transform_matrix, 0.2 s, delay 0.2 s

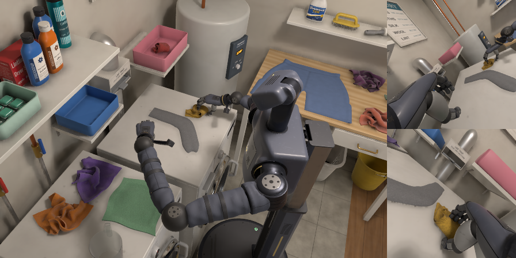R 312 -553 878, 36 -10 -93, 89 -24 38, 49, tips 15 15 125, 21 79 126, 4 79 125, -12 80 122, -28 82 109. L 540 -123 1092, 6 -43 -90, -11 89 -44, 41, tips 15 -19 124, 21 -75 126, 4 -75 126, -13 -75 122, -28 -78 110. Base. Camera 334 937 2224, 1 -70 -71, -100 -8 6
right matrix: 0.266 0.893 0.363 0.312 0.964 -0.245 -0.104 -0.553 -0.004 0.378 -0.926 0.878; gripper: 0.049; thumb: 0.015 0.015 0.125; index: 0.021 0.079 0.126; middle: 0.004 0.079 0.125; ring: -0.012 0.080 0.122; little: -0.028 0.082 0.109
left matrix: -0.992 -0.115 0.056 0.540 -0.128 0.893 -0.432 -0.123 0.000 -0.435 -0.900 1.092; gripper: 0.041; thumb: 0.015 -0.019 0.124; index: 0.021 -0.075 0.126; middle: 0.004 -0.075 0.126; ring: -0.013 -0.075 0.122; little: -0.028 -0.078 0.110
base: 0.000 0.000 0.000

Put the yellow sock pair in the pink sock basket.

right matrix: 0.266 0.858 0.439 0.317 0.964 -0.236 -0.122 -0.553 -0.001 0.456 -0.890 0.875; gripper: 0.038; thumb: 0.015 0.024 0.123; index: 0.021 0.074 0.125; middle: 0.004 0.076 0.125; ring: -0.012 0.072 0.122; little: -0.028 0.075 0.109
left matrix: -0.992 -0.115 0.056 0.540 -0.128 0.893 -0.431 -0.123 0.000 -0.435 -0.900 1.092; thumb: 0.015 -0.018 0.124; middle: 0.004 -0.075 0.125; little: -0.028 -0.077 0.109
